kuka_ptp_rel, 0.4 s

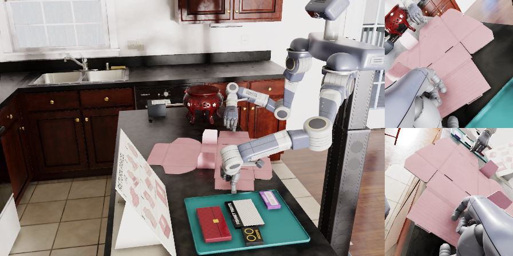R joints 69 23 -50 92 62 -105 -83, 390 -255 7, 1 9 -100, 19 98 9, 28, tips 16 17 106, 16 77 107, 6 44 74, -10 40 66, -21 39 60. L joints 50 70 -91 45 116 -88 -111, 500 310 7, -1 -9 -100, 19 98 -9, 28, tips 16 -17 107, 16 -77 107, 6 -43 74, -10 -40 66, -21 -39 60. Torso joints 676. Base. Camera 758 1514 750, -8 -93 -37, -100 9 -2

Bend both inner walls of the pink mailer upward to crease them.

R: PTP_REL {A1 0.06, A2 -0.24, A3 -0.06, A4 -0.25, A5 -0.28, A6 0.19, A7 -0.38}
R: GRIP(28.1)
L: PTP_REL {A1 -0.21, A2 -0.27, A3 0.02, A4 -0.36, A5 -0.14, A6 0.13, A7 -0.23}
L: GRIP(28.2)
